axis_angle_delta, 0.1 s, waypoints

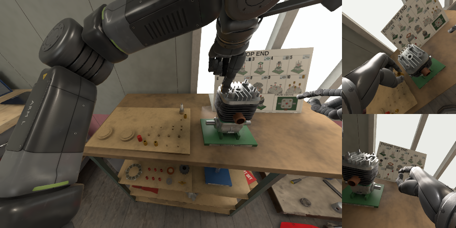R 528 -193 179, 29 49 -82, 92 9 38, 0, tips 33 78 94, 29 110 121, 5 40 64, -10 38 59, -22 37 55. L 500 32 252, 0 1 -100, -99 -12 0, 2, tips 15 -35 124, 16 -59 125, 7 -45 63, -10 -42 56, -22 -42 51. Base. Head 25 30. Camera 168 37 411, 68 37 -64, 41 -91 -8

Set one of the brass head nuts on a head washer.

right position: 0.0 0.1 0.0; thumb: 0.0 0.1 0.0; index: 0.0 0.0 0.0; middle: 0.0 0.0 0.1; ring: 0.0 -0.1 0.0; little: 0.0 0.0 0.0
left position: 2.1 -4.5 2.0; rotation: -0.01 0.01 1.00 15.6; gripper: 0.0; thumb: 0.1 -1.4 -0.5; index: 0.2 1.4 -0.5; middle: 0.0 0.0 0.0; ring: 0.0 0.0 0.0; little: 0.0 0.0 0.0
base: 0.0 0.0 0.0
head: -1.0 0.0
